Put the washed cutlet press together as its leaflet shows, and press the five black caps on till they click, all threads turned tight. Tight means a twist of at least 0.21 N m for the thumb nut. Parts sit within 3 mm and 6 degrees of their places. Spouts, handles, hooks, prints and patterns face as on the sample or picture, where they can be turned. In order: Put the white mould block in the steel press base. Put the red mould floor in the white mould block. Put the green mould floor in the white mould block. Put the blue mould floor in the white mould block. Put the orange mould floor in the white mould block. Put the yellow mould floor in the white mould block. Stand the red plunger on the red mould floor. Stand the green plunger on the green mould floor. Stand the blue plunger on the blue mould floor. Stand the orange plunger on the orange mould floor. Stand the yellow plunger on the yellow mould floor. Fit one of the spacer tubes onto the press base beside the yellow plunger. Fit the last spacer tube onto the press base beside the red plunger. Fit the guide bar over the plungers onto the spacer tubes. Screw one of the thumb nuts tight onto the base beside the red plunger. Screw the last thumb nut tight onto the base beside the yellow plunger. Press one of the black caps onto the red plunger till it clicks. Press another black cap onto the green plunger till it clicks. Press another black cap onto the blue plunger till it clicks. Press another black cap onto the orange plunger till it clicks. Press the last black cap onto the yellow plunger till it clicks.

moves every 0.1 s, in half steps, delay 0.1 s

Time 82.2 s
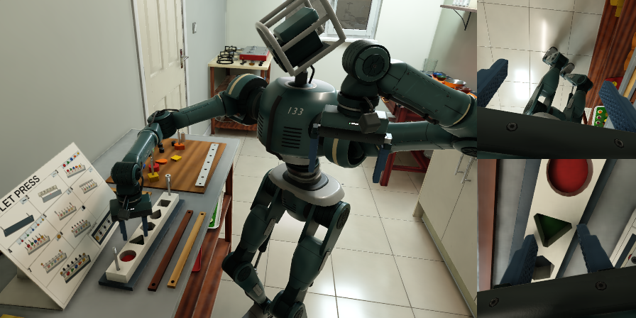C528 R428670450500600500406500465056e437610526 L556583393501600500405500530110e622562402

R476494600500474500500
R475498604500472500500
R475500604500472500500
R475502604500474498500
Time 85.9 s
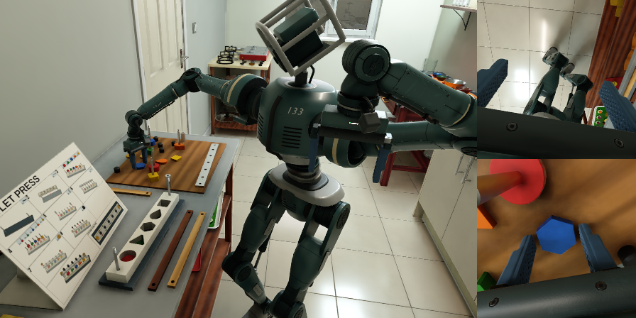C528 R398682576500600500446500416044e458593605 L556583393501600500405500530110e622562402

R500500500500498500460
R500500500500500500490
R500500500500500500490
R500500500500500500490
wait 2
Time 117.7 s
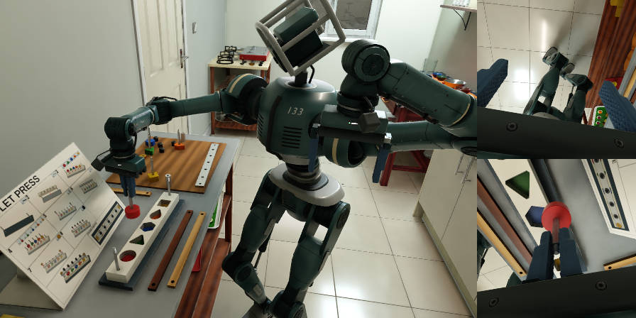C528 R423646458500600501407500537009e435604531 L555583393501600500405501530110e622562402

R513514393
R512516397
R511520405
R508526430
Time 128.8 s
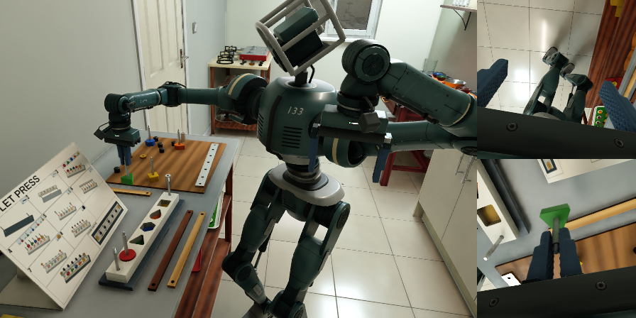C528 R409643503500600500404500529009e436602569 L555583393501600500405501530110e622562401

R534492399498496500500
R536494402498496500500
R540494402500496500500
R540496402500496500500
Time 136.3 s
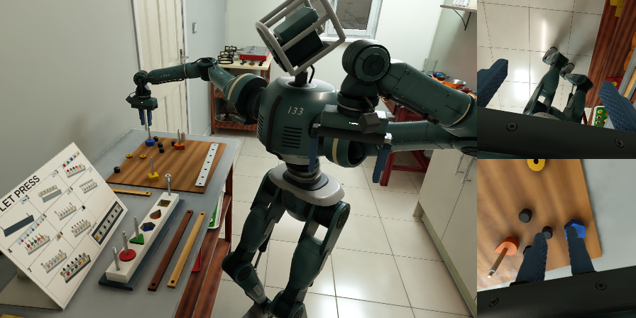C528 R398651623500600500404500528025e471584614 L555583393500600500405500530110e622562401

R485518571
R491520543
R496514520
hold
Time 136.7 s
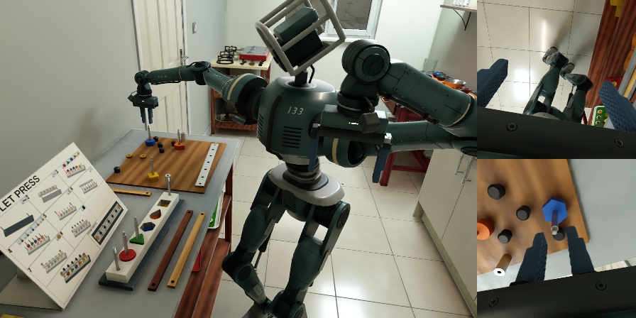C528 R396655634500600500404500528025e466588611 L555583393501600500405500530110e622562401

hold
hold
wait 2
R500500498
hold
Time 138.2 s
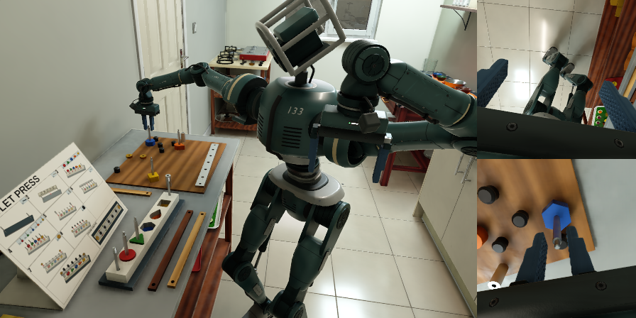C528 R396664634500600500404500529025e465589611 L555583393501600500405501530110e622562401

hold
hold
R500498500500500500475
R500500500
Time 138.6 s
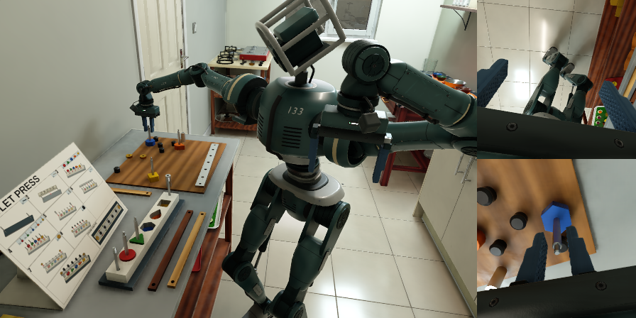C528 R397665634500600500404500529024e465589611 L555583393501600500405500530110e622562401

hold
hold
hold
hold
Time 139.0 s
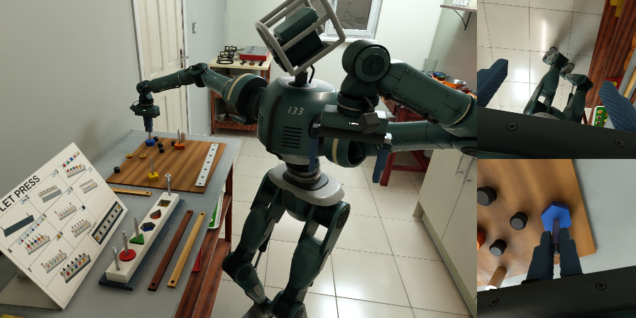C528 R397665634500600500404500529009e465589611 L555583393501600500405500530110e622562401

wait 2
R499484492e505502507
R500468480
R502468450
R504476418500498498500
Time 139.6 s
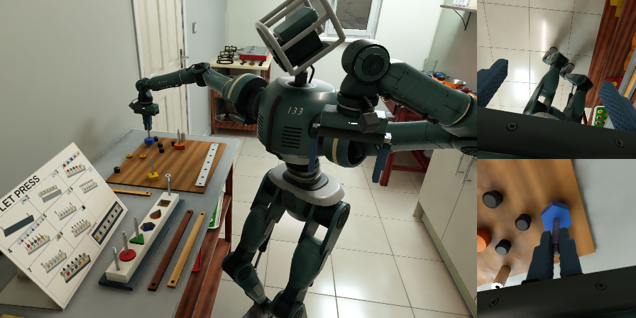C528 R397660628499600500404499529009e468588613 L555583393501600500405501530110e622562401

R502484400
R502488396498498500500
R503492394
R503494394
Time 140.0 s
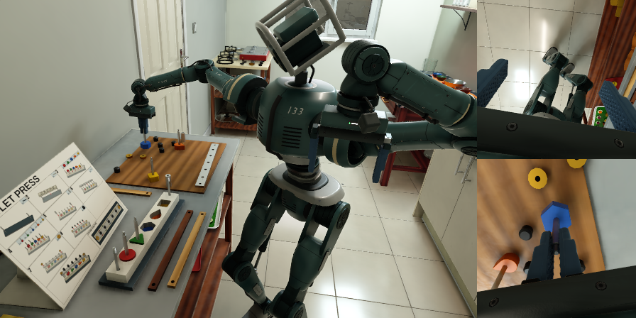C528 R397658606500600500404500527009e469585613 L555583393501600500405501530110e622562401

R505494392
R505494394498498500500
R506494396
R509494394500498498500
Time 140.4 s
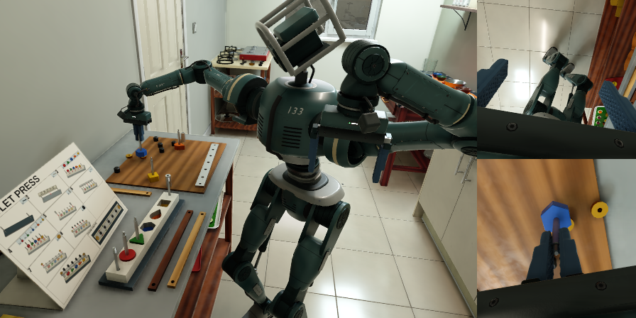C528 R398656583499600500404499526009e466587611 L555583393501600500405501530110e622562401

R511494395500498498500
R513494395
R515494395498498500500
R517494395
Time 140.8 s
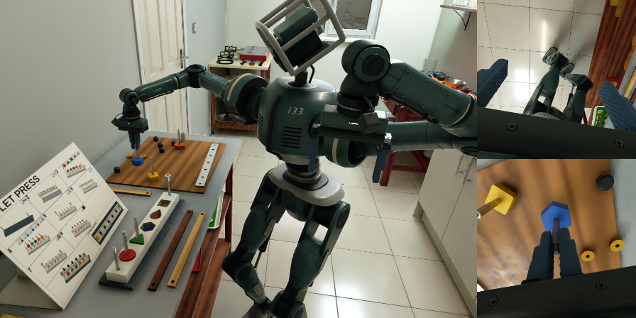C528 R400655560500600500403500525009e458591606 L555583393501600500405501530110e622562401

R519494395
R521494396500498500500
R525494396
R527494396e458520449
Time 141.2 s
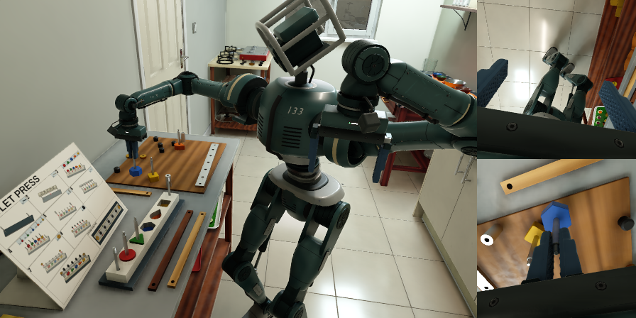C528 R404654537500600500403500524009e449597596 L555583393501600500405501530110e622562401

R528494399498498500500
R530492399
R536494402500498500500
R538494402500498500500
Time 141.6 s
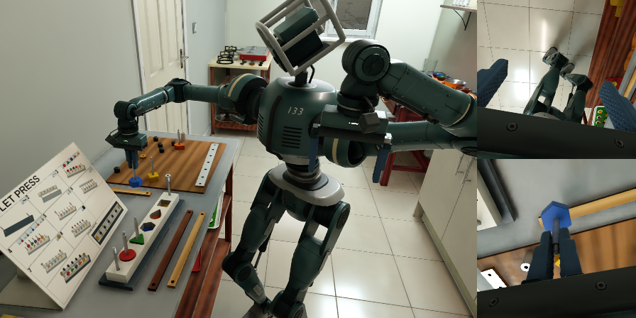C528 R411653515500600500403500523009e441601583 L555583393501600500405501530110e622562401

R540494402
R542494402
R542494402500498500500
R542496404
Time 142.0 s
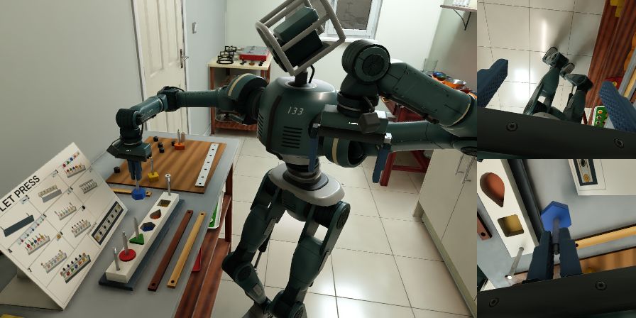C528 R420652493500600500402500522009e435605566 L555583393501600500405501530110e622562401

R542496404498498500500
R542496404498498500500
R541500408
R538506416500498500500
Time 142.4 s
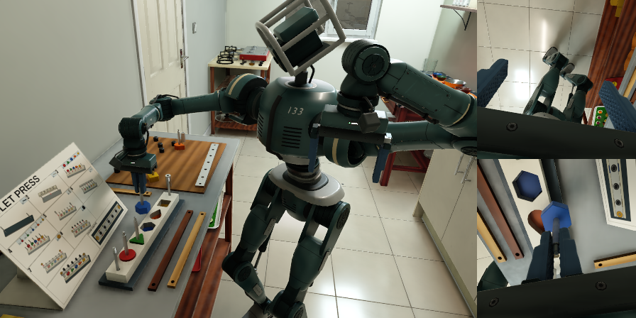C528 R429651472500600500402500521009e433607546 L555583393501600500405501530110e622562401

R528512437
R517516462
R508512485
hold
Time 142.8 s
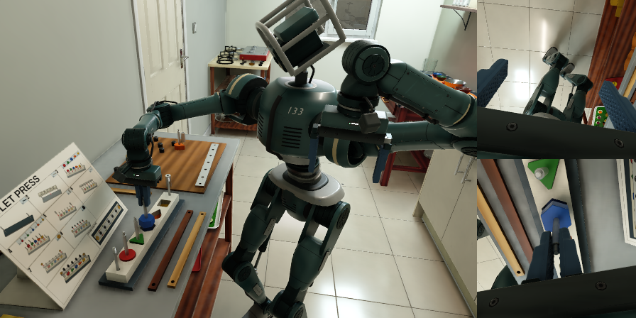C528 R433654463500600500402500520009e434609537 L555583393501600500405501530110e622562401

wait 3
R500500500
R500504500
R500508500502502500500
R500510500
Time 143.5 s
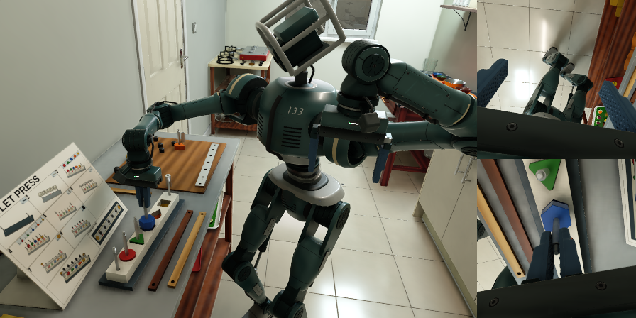C528 R433655463500600500402500521009e434609537 L555583393501600500405500530110e622562401

R500510500
R500508500
R500508502
R500510500
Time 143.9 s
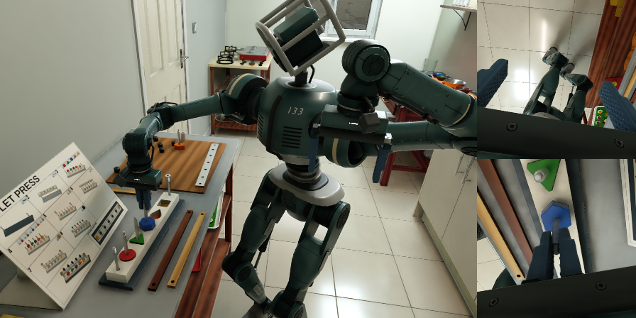C528 R433657463500600500402500521009e435610537 L555583393501600500405500530110e622562401

R500510500
R502510500
R500510500
R500510500
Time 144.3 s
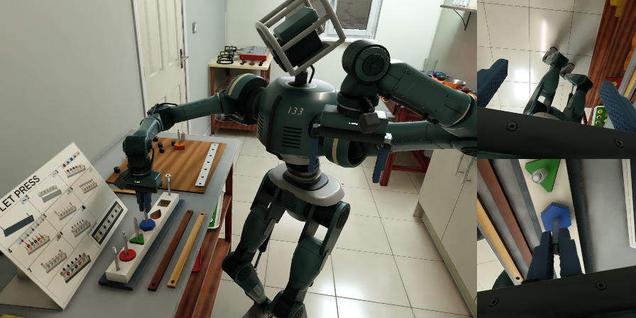C528 R433659463500600501402500521009e435611537 L555583393501600500405500530110e622562401

R500508500
hold
R500502500
hold
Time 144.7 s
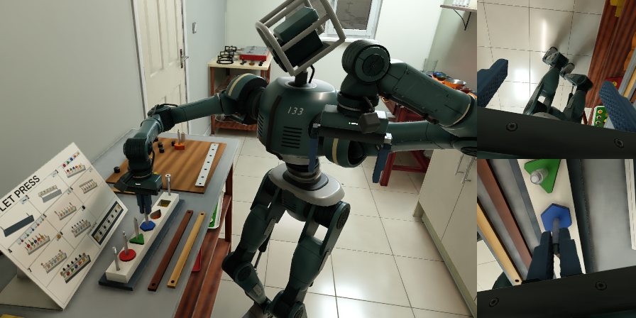C528 R433660463500600500402500521009e435612537 L555583393501600500405500530110e622562401

hold
R500500500500500500510
hold
hold
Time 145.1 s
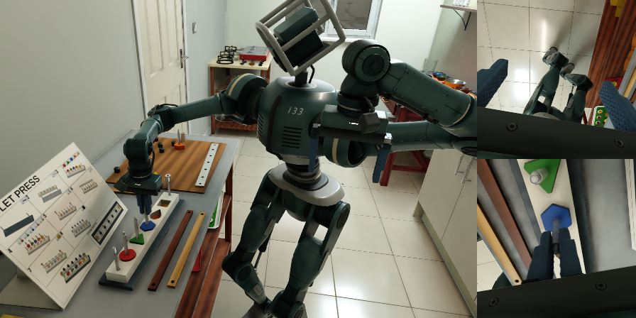C528 R433661463500600500402500521016e435612537 L555583393501600500405500530110e622562401

hold
hold
hold
R500478502
R499456506500500500506
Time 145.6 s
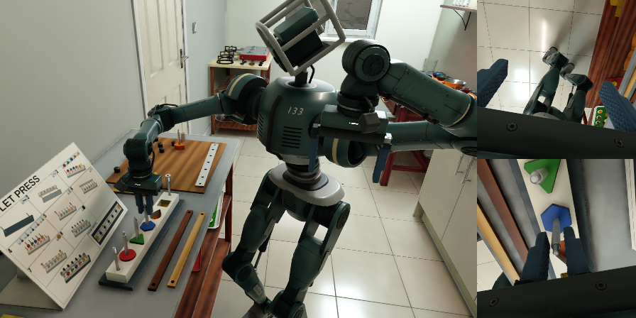C528 R433659463500600501402500521019e435611537 L555583393501600500405501530110e622562401

R499436522
R501430544500502500500
R499448572e492472570
R501474595
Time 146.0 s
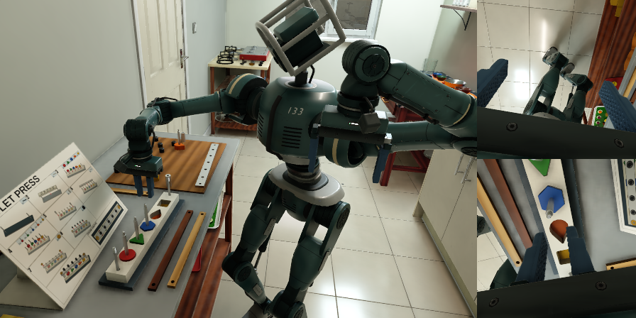C528 R433646472499600500402499522025e433605546 L555583393501600500405500530110e622562401

R499494607
R501504609
R501506609502502498500
R501504609
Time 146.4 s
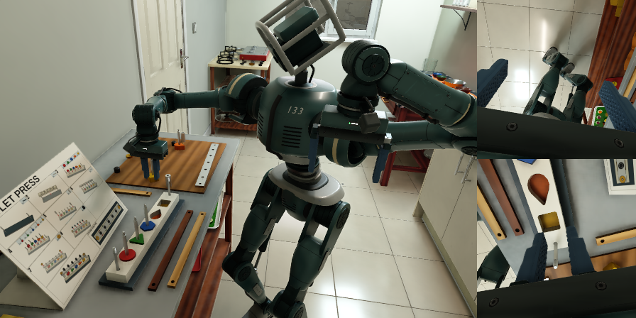C528 R433645496499600500403499523025e436603569 L555583393501600500405500530110e622562401

R499504607
R499504607500502500500
R499506607
R501504609
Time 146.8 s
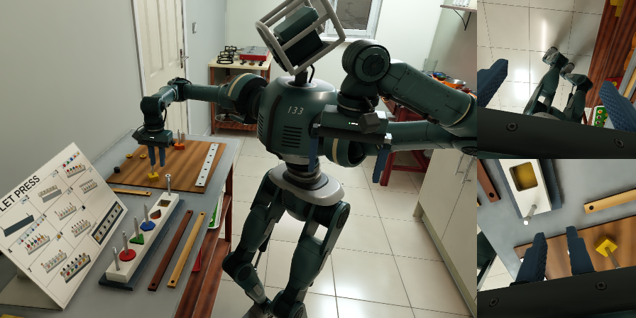C528 R433646520499600500403499524025e447597593 L555583393501600500405500530110e622562401

R499504609
R499504607500502500500
R499504607e590462573
R499504609e592462559
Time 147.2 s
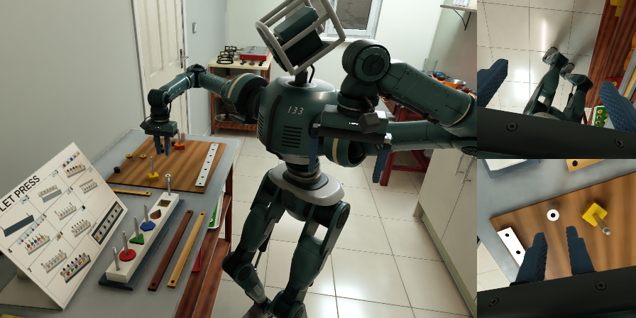C528 R434647543499600500403499524025e465588611 L555583393501600500405500530110e622562401

R499504607e591466549
R499504609500502500500
R499504609500502500500
R499504609
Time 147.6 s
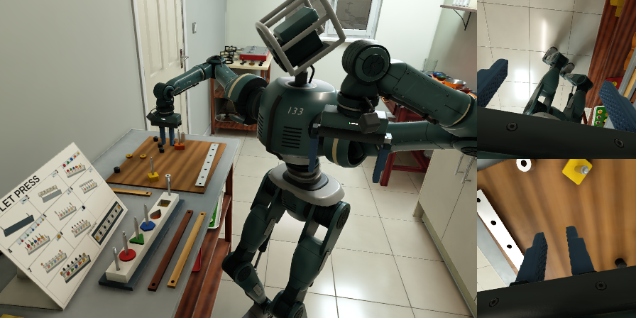C528 R434648567500600500403500525025e485580620 L555583393501600500405500530110e622562401

R499504607
R499504609502502500500e565492514
R499504609e557498511
R499504609e546498505
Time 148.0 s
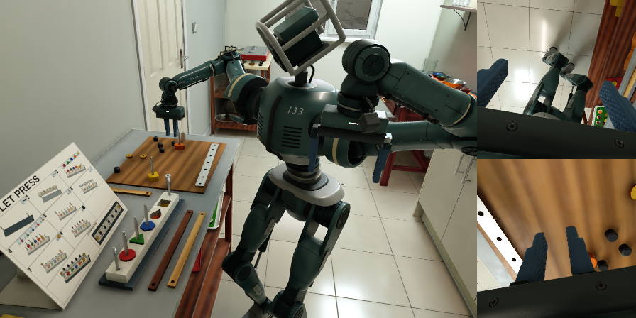C528 R434649591500600500403500526025e499578623 L555583393501600500405500530110e622562401

R499506607e540502505
R499508607500502500500
R500510603
R499512595
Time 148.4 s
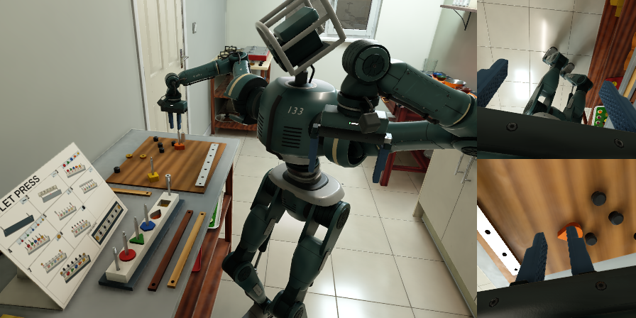C528 R434651614500600499404501527025e506578624 L555583393501600500405500530110e622562401

R500518568
R499520542
R498514518
hold
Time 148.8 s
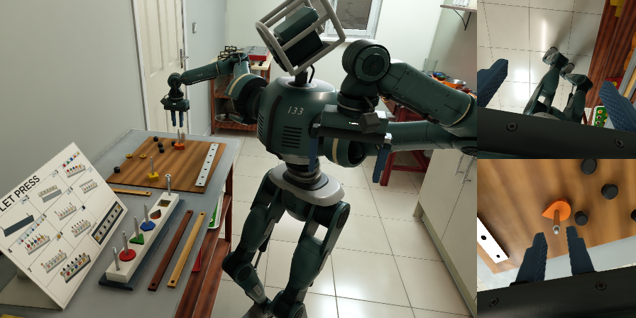C528 R434654624500600499404501527025e506580624 L555583393501600500405500530110e622562401

hold
hold
R502512498502502500500
R504528498500504500500
